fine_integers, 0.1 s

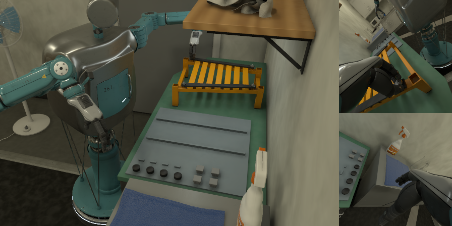R 401 -340 263, 0 0 -100, 98 -21 0, 96, tips 15 -12 123, 21 106 124, 4 106 125. L 208 593 145, 0 0 -100, -43 90 0, 14, tips 15 -30 124, 24 -59 126, 6 -59 125. Base. Camera 1017 -815 852, -47 68 -57, 82 57 -1
40087,-33998,26282,24407,19779,30,9600,1505,-1203,12307,2120,10565,12424,406,10634,12532,20760,59346,14528,-6910,30638,-39,1449,1496,-2989,12446,2389,-5949,12555,581,-5926,12531,0,0,0

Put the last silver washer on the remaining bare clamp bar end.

40060,-33992,26272,24406,19778,35,9600,1500,-1198,12309,2123,10560,12426,403,10630,12534,20760,59347,14328,-6908,30637,-37,35,1608,-3820,12156,2286,-5414,12379,570,-5622,12418,-1,-13,0
